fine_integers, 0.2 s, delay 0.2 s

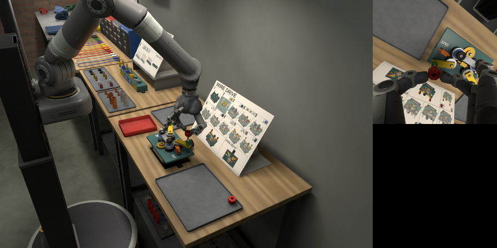R 506 -286 171, -1 1 -100, -48 88 2, 23, tips 0 -26 158, 30 100 175, 0 21 160, -30 95 176. Base. Camera -6 -1231 863, 40 75 -52, 89 -47 1
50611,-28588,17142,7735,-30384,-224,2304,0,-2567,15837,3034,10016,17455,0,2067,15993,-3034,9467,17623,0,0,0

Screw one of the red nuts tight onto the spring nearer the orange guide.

50661,-28469,16989,7868,-30349,-225,853,0,-1662,15394,3034,9773,17504,0,712,15349,-3034,9423,17642,3,-6,2
